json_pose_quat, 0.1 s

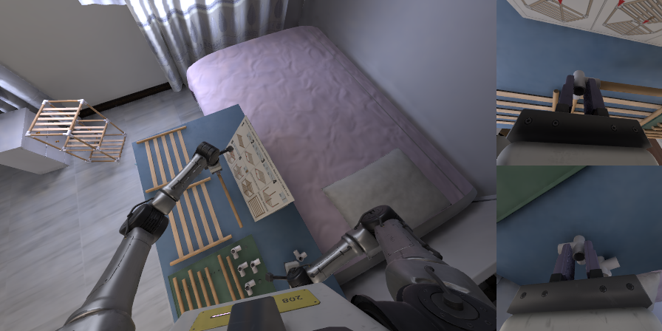R 19 -158 44, 0 -1 -100, 100 1 0, 20. L 533 100 88, -1 -1 -100, -96 -26 1, 20. Base. Camera 215 -10 875, 36 -6 -93, -17 -98 0
{"right": {"position": [0.019, -0.158, 0.044], "rotation": [0.002, 0.703, 0.711, -0.003], "gripper": 0.020}, "left": {"position": [0.533, 0.100, 0.088], "rotation": [0.007, 0.794, -0.607, -0.001], "gripper": 0.020}, "base": [0.000, 0.000, 0.000]}

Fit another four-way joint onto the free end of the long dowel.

{"right": {"position": [0.020, -0.157, 0.065], "rotation": [0.001, 0.706, 0.708, 0.000], "gripper": 0.001}, "left": {"rotation": [0.007, 0.794, -0.607, -0.002], "gripper": 0.000}}
